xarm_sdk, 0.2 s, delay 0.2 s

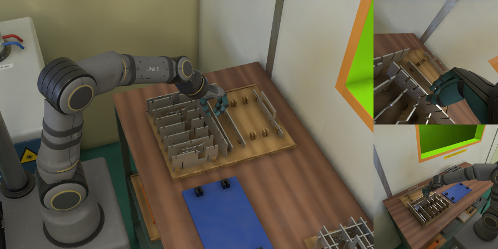R 481 158 91, 0 0 -100, 100 3 0, 10, tips 13 28 105, 18 51 106, 3 51 105. Base. Camera 116 -702 1015, 22 65 -72, 95 -32 0
arm.set_servo_cartesian([481.2, 158.3, 90.7, -179.9, 0.0, 91.6])
arm.set_gripper_position(102)
arm.move_thumb(12.9, 28.3, 105.0)
arm.move_index(17.7, 50.5, 105.5)
arm.move_middle(3.5, 50.6, 105.5)
base.move(0.0, 0.0, 0.0)

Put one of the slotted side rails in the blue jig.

arm.set_servo_cartesian([481.5, 156.4, 73.9, -180.4, 0.2, 92.1])
arm.set_gripper_position(104)
arm.move_thumb(12.8, 27.6, 104.9)
arm.move_index(17.7, 50.3, 105.7)
arm.move_middle(3.5, 50.1, 105.0)
base.move(0.1, 0.0, 0.0)
